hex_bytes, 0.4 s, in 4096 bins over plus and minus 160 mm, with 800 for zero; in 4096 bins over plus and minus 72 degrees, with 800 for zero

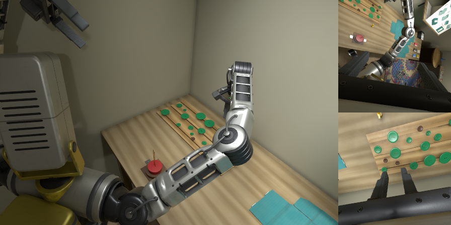R 242 557 631, 0 100 0, -58 0 81, 30. L -203 173 486, 68 70 -19, 42 -59 -69, 110. Base. Camera 754, 0 64 77, 100 0 0

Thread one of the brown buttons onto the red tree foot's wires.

793808918800800800BA6800800800800800800000800800800
